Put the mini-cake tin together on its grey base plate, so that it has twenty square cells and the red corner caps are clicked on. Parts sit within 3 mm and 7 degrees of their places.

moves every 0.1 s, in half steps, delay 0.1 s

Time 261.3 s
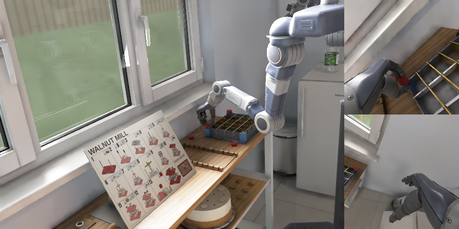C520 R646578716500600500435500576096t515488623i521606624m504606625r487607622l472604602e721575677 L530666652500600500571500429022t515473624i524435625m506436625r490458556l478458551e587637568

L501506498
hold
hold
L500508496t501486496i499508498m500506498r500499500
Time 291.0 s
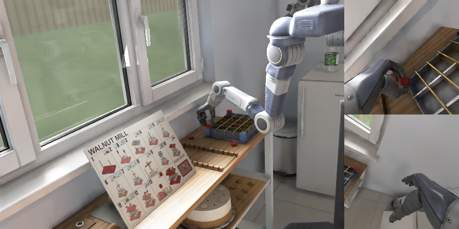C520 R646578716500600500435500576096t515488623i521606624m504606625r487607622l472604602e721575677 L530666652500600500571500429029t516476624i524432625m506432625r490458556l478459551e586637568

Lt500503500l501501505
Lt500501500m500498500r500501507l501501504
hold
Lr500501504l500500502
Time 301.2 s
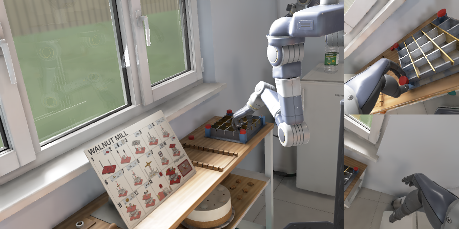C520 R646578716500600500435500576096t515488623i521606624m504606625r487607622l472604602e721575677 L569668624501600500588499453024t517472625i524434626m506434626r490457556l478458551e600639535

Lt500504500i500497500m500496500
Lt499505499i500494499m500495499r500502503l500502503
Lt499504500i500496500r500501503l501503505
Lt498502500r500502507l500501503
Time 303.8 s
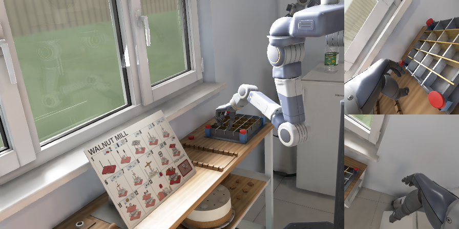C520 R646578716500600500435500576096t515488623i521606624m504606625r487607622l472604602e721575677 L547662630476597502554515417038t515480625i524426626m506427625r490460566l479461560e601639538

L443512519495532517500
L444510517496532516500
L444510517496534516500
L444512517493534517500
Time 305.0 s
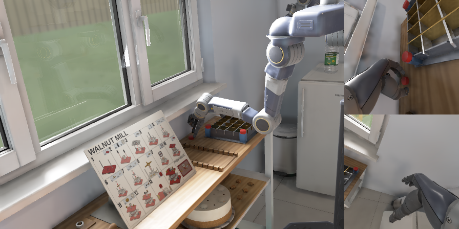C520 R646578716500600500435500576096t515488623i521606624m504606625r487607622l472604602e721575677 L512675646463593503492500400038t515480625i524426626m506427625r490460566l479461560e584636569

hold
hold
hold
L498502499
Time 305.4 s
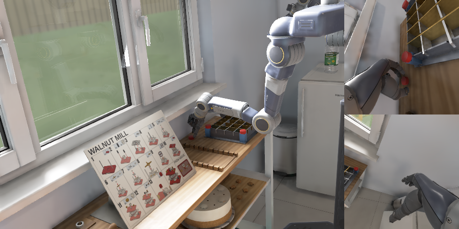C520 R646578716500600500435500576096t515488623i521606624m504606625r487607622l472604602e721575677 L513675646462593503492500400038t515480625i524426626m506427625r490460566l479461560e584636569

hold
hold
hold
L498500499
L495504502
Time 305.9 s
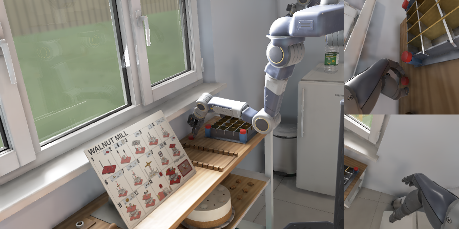C520 R646578716500600500435500576096t515488623i521606624m504606625r487607622l472604602e721575677 L512675646462593503492500400038t515480625i524426626m506427625r490460566l479461560e584636569

L487506506
L484508509
L483508511
L484508509
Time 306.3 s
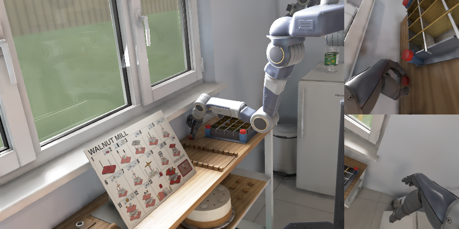C520 R646578716500600500435500576096t515488623i521606624m504606625r487607622l472604602e721575677 L510676648462593503492500400038t515480625i524426626m506427625r490460566l479461560e582635571

L490506505
L496508500
L498508499
L501508498
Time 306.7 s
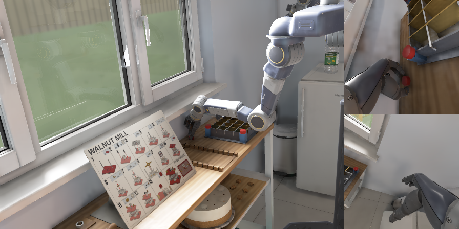C520 R646578716500600500435500576096t515488623i521606624m504606625r487607622l472604602e721575677 L508679649462593503492500400038t515480625i524426626m506427625r490460566l479461560e580634573

hold
hold
Lt500495500i500505500m500504500
Lt500494500i500506500
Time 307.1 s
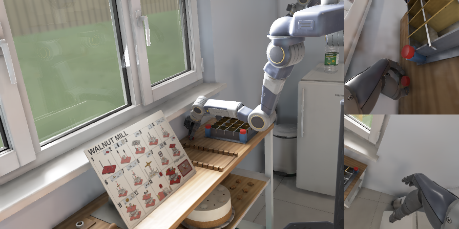C520 R646578716500600500435500576096t515488623i521606624m504606625r487607622l472604602e721575677 L507679650462592503492500400038t515480625i524427626m506427625r490460566l479461560e580634573

Lm500505500
Lt500495500i500507500m500505501
Lt500496500i500507500m500504500
Lt500495500m500505500
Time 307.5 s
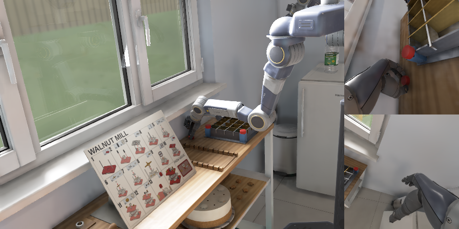C520 R646578716500600500435500576096t515488623i521606624m504606625r487607622l472604602e721575677 L507679650462592504492501400026t515473625i524432626m506433626r490460566l479461560e580634573

Lt500500499i500502499m500506500
Lt500498500i500505499m500501500
Lt501492498i499507498m500502499l500500499
Lt501486497i499508498m500503498r500500497l501500497
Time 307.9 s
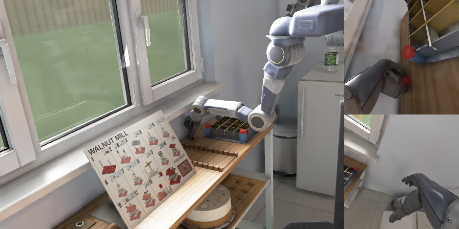C520 R646578716500600500435500576096t515488623i521606624m504606625r487607622l472604602e721575677 L507679650462592504492501400025t515475625i524434626m506436626r490460566l479461560e580634573

Lt502483496i499509498m500505498
Lt502485496r500500497
Li499510498r500500497l501500497
hold
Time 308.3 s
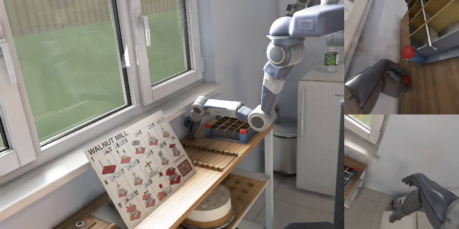C520 R646578716500600500435500576096t515488623i521606624m504606625r487607622l472604602e721575677 L507679650462592504492501400022t515472625i524434626m507436625r490460563l479461557e580634573

L501506496m499505498r500500497
L502504494i498510497r500500497l500500498
L506496491
L510486485
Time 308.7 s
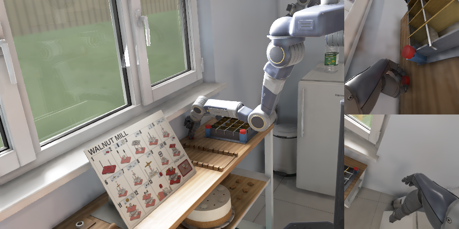C520 R646578716500600500435500576096t515488623i521606624m504606625r487607622l472604602e721575677 L508679649462593503492500400021t515472624i524434626m506437625r491460559l479461554e580634573

L522472476t502488497i499509497m501502499r500499498l500499498
L538466468t501490498i499509498m501501500
L559460459
L574454454501502498500t502488497i498510498m500502499r499499499l500499499
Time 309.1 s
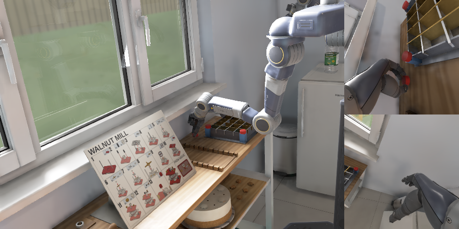C520 R646578716500600500435500576096t515488623i521606624m504606625r487607622l472604602e721575677 L514673644462592503492500400021t514472624i525434626m506437625r491460557l479460552e584636568

L583452457t502487496i498510497m500503498
L585454465498502499500t503486496i498511497r499498499
L579462473498504499500m500503499l500499500
L575470480
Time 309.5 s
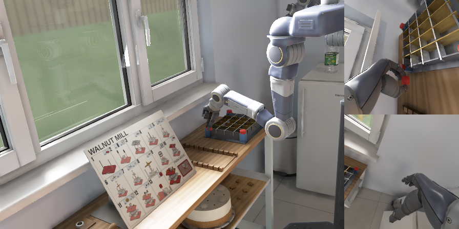C520 R646578716500600500435500576096t515488623i521606624m504606625r487607622l472604602e721575677 L532663636462592504490500401021t514472624i525434626m506437624r490458556l478459551e594640556

L573480484501502498500
L571490483500502500500
L571496483500502500500t503488497i497510497m500502499r500499499
L571498483500504500500t503489498i498509498
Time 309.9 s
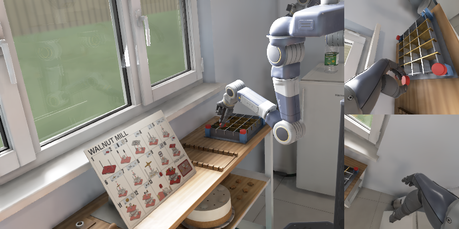C520 R646578716500600500435500576096t515488623i521606624m504606625r487607622l472604602e721575677 L549659632462592505488500401021t515472624i525434626m506437625r490458556l478458551e599640545

L571500483t503488497i498510497
L571500483499502497500t502490498i498509498m500501500
L569500482501502498500i498509497
L569500482500502500500
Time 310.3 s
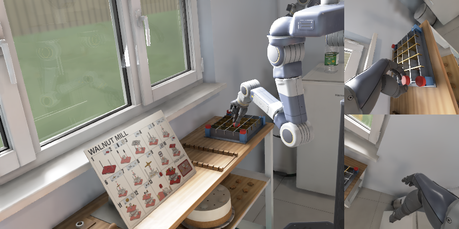C520 R646578716500600500435500576096t515488623i521606624m504606625r487607622l472604602e721575677 L565659629463593505486500401022t515472625i524434626m506437625r490457556l478458551e602638535

L572500481500504500500
L571498483t502488497i498510498
L568500492500502500500t501489497i498509498
L563500503498504499500t502488497
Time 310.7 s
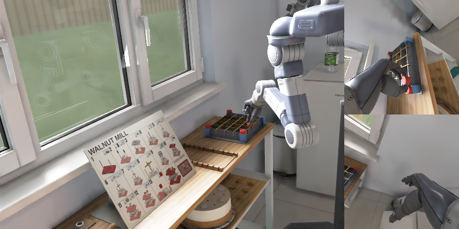C520 R646578716500600500435500576096t515488623i521606624m504606625r487607622l472604602e721575677 L580659626463593506484500401022t515472625i524434626m506438625r490457556l478458551e603636525

L557500520t501490498
L549500534501504498500
L544500547
L543502555500504500500
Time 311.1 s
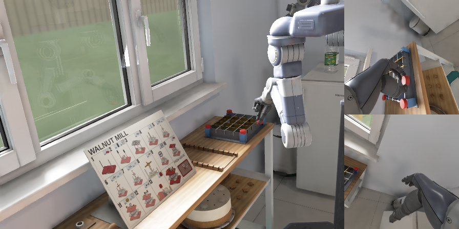C520 R646578716500600500435500576096t515488623i521606624m504606625r487607622l472604602e721575677 L593659631463593507481500402022t515472625i524434626m506437625r490457556l478458551e599637529

L542512557500506500500
L540520557
L540514557503504499500t502489497
L539504558503504499500t502487497i499510497
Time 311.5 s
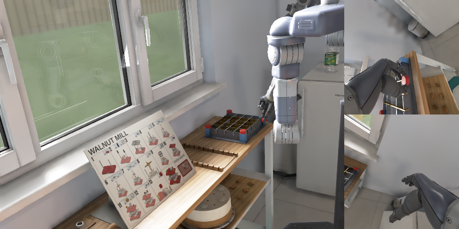C520 R646578716500600500435500576096t515488623i521606624m504606625r487607622l472604602e721575677 L602662645463593508479500402022t515472625i524434626m506437625r490457556l478458551e595640544

L539500558500504500500t502486496i498511497m500502499
L536500557500504500500t502486496
L524498553501504498500
L509498549
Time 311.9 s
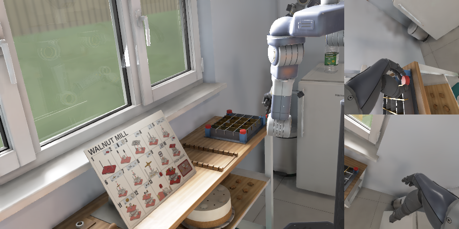C520 R646578716500600500435500576096t515488623i521606624m504606625r487607622l472604602e721575677 L610663658463593509476499403021t515471624i524434626m506437625r490457556l478458551e593639559

L491498546t502488497
L478498541t502490497i499510497m500501500
L474498533502502501500
L477498525
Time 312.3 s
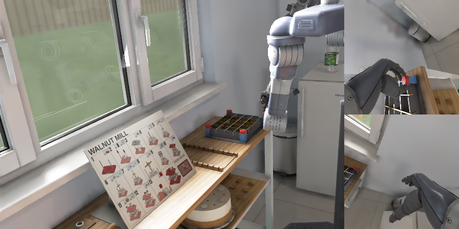C520 R646578716500600500435500576096t515488623i521606624m504606625r487607622l472604602e721575677 L608663669464593509475499403021t515472624i524434626m506437625r490457556l478458551e592637569

L483500517
L491504507
hold
L498500499
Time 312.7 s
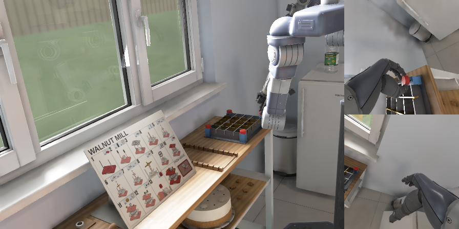C520 R646578716500600500435500576096t515488623i521606624m504606625r487607622l472604602e721575677 L605663672464593510474500403021t515472624i524434626m506437625r490457556l478458551e592636572

hold
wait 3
L501498496
hold
L500498496
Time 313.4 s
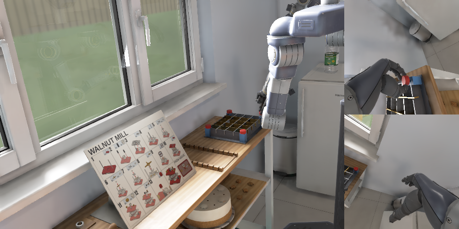C520 R646578716500600500435500576096t515488623i521606624m504606625r487607622l472604602e721575677 L605663672464593510474500403021t515472624i524434626m506437625r490457556l478458551e592636572

hold
hold
hold
L501498496505500504500
L505498493509500510500
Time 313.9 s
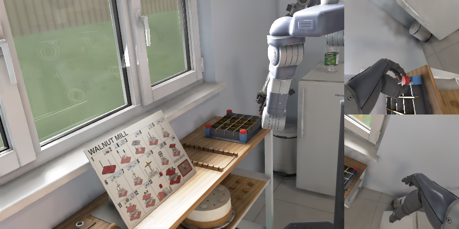C520 R646578716500600500435500576096t515488623i521606624m504606625r487607622l472604602e721575677 L604663672464593510474500403021t515472624i524434626m506437625r490457556l478458551e592636572

L506500490513500516500
L506502490515500517500
L505504493511500511500
L501508496504500506500
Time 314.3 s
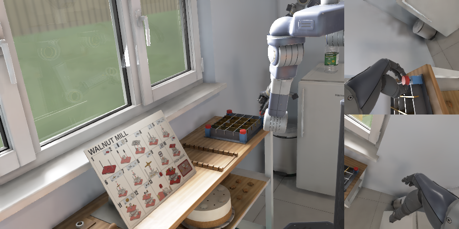C520 R646578716500600500435500576096t515488623i521606624m504606625r487607622l472604602e721575677 L605663671455587518474506404021t515472624i524434626m506437625r490457556l478458551e592638567

L499512497
L501514498
L501512496
L500512496t504487497
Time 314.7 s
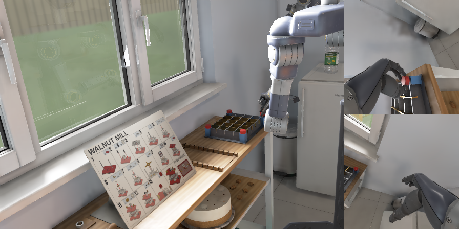C520 R646578716500600500435500576096t515488623i521606624m504606625r487607622l472604602e721575677 L605665671452586520474507404021t514472624i524435626m506438625r490457556l478458551e593638566

Lt504485497i498510498
Li498510497m500501500
hold
hold
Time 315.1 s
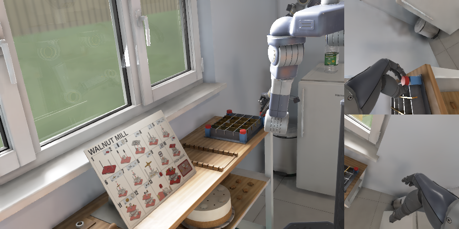C520 R646578716500600500435500576096t515488623i521606624m504606625r487607622l472604602e721575677 L606665671452586520474508404021t514472624i524435626m506438624r490457556l478458551e593638566

L497508497t505485496
L498502495
L498494495
L499488497
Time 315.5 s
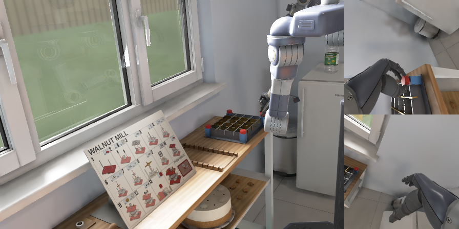C520 R646578716500600500435500576096t515488623i521606624m504606625r487607622l472604602e721575677 L605665671452586520474507404021t515472624i524434626m506438625r490457556l478458551e593638566

L499484497t503487497m501501500
L501486498t502490497i498509498m501500500
hold
hold
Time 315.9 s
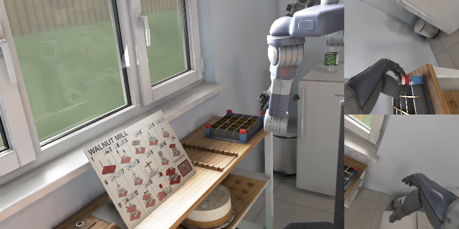C520 R646578716500600500435500576096t515488623i521606624m504606625r487607622l472604602e721575677 L605662671452586519474507404022t516472624i524434626m507437625r490457556l478458551e593638567

L499498497t501490498
hold
L499500497502500501500
L499504497503500508500
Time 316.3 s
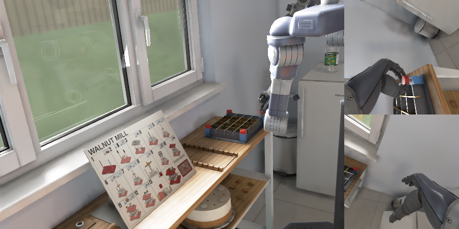C520 R646578716500600500435500576096t515488623i521606624m504606625r487607622l472604602e721575677 L605662671452586519474507404022t515472624i523433626m507437625r490457556l478458551e593638567

L499508497505500515500
L498510499505500515500
L500512500505502510500
L501514498
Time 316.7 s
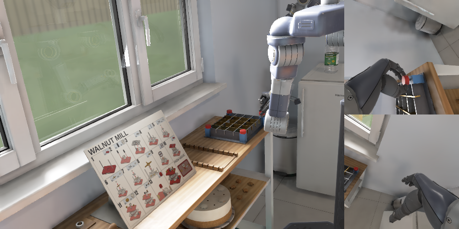C520 R646578716500600500435500576096t515488623i521606624m504606625r487607622l472604602e721575677 L605664672445580522473508404022t515472624i523433626m507437625r490457556l478458551e593638566

L499514497
L499510497
L499508497
hold
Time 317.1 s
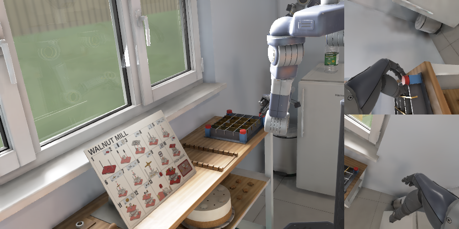C520 R646578716500600500435500576096t515488623i521606624m504606625r487607622l472604602e721575677 L605667672444580523472508404022t515472624i523433626m507437625r490457556l478458551e593638565

hold
Lt502488497i499511497m500501500
Lt502486497m500502500
Lt502484495i499513496m500503499
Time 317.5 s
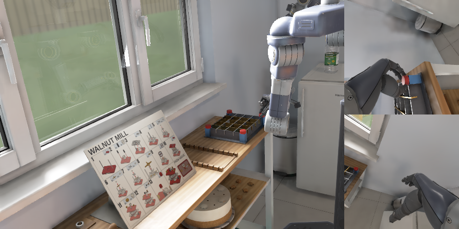C520 R646578716500600500435500576096t515488623i521606624m504606625r487607622l472604602e721575677 L605667672444580523472508404021t515472624i524434626m507437625r490457556l478458551e593638565

L499508497t503481494i498514496m500505498
L499516497
L500522496t504480494
L500526496m500504499
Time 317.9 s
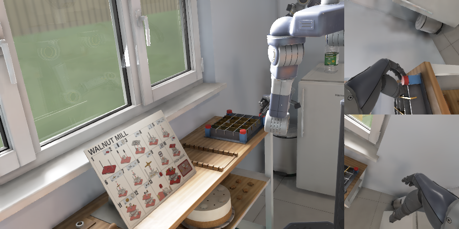C520 R646578716500600500435500576096t515488623i521606624m504606625r487607622l472604602e721575677 L605667672444579524472509404021t513472624i524435626m506438624r490457556l478458551e593638565

L498526495
L498522495t503480494i499511497m500506499
L498508493
L498494493
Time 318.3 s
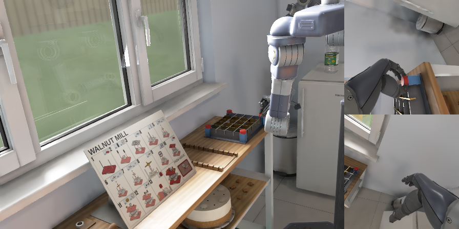C520 R646578716500600500435500576096t515488623i521606624m504606625r487607622l472604602e721575677 L605668672444579525472510404020t514472624i524436626m506439623r490457556l478458551e593638565

L498488495
L498486495
L500486496
Lt501482494i497514495m499507496
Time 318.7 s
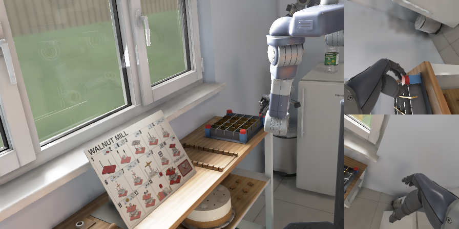C520 R646578717500600500435500576096t515488623i521606624m504606625r487607622l472604602e721575677 L605667672444580523472508404020t515471624i525434626m506438625r490457556l478458551e593638565

hold
hold
Lt500487497i497512497m500505498
Lt500496499i499504499m500502499
Lt500501500i500499500m500499500
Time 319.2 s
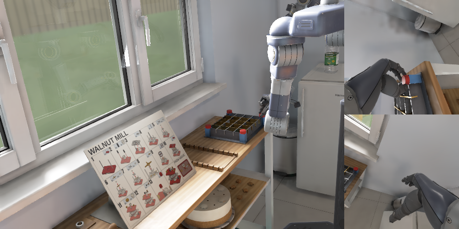C520 R646578716500600500435500576096t515488623i521606624m504606625r487607622l472604602e721575677 L604667672444580522472507404020t515471624i525433626m505438625r490457556l478458551e593638565

Lt500502500i500498500m500496501
L500506496498498499500t500505500i500495500m500494501
Lt500506500i500495500m500494501
Lt500506500i499495499m500492500r500502504l501502503
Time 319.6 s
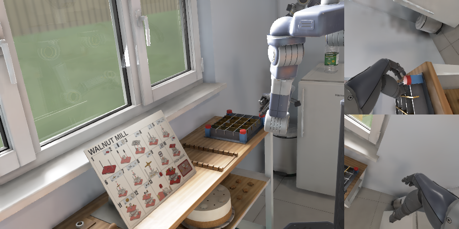C520 R646578716500600500435500576096t515488623i521606624m504606625r487607622l472604602e721575677 L605665672444580522473508404026t515473624i525430626m506435625r490457556l478458551e593638566

L500500496i499497499m501494500l500501503
Li499499499r500502507l501502506
Ll500501503
Lt500501500i499501500m500499500r500500504
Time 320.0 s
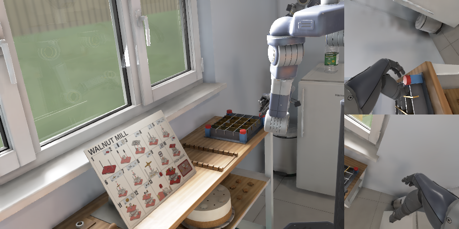C520 R646578716500600500435500576096t515488623i521606624m504606625r487607622l472604602e721575677 L605666672444580522473508404036t515478624i524427625m506428625r490459561l478460555e593638566

Lr500500502l500500502
Lr500500502
Lr500500502
Ll500500502
L501498498
L501490498l501500501
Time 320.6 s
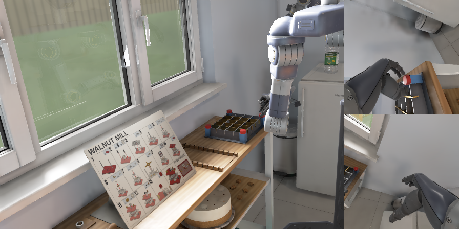C520 R646578716500600500435500576096t515488623i521606624m504606625r487607622l472604602e721575677 L605666672444580522473508404036t515479624i523428625m506428625r490459565l478461559e593638566

L501480496
L501466496
L502454494
L508446486
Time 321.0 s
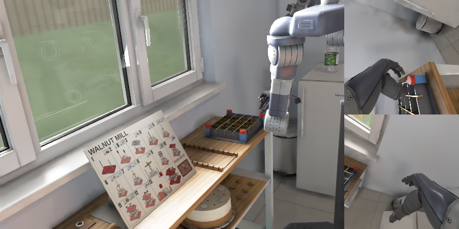C520 R646578716500600500435500576096t515488623i521606624m504606625r487607622l472604602e721575677 L605660672444580522473508404036t515479624i523428625m506428625r490459566l479460559e593638566

L514440480
L520434476
L521434474
L515450478
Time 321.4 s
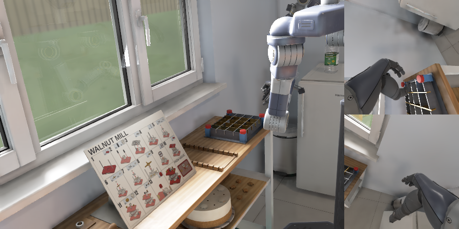C520 R646578716500600500435500576096t515488623i521606624m504606625r487607622l472604602e721575677 L608647667444580523473508404036t515479624i523428625m506428625r490459566l479460559e593637569

L510468485
L506484491
hold
hold
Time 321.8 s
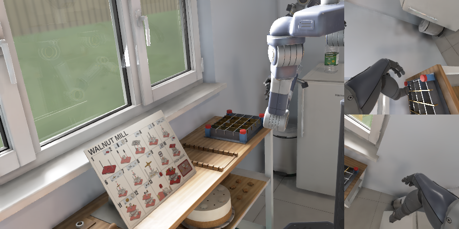C520 R646578716500600500435500576096t515488623i521606624m504606625r487607622l472604602e721575677 L610641665444580522473508404036t515479624i523428625m506428625r490459566l479460559e594637571

hold
hold
L499498497
hold
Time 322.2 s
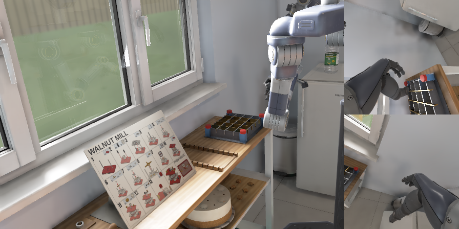C520 R646578716500600500435500576096t515488623i521606624m504606625r487607622l472604602e721575677 L610641665444580522473508404036t515479624i523428625m506428625r490459566l479460559e594637571

hold
hold
hold
hold
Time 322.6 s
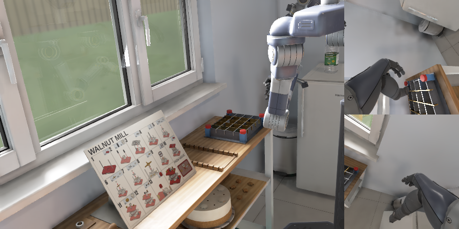C520 R646578716500600500435500576096t515488623i521606624m504606625r487607622l472604602e721575677 L610641665444580522473508404036t515479624i523428625m506428625r490459566l479460559e594637571

done
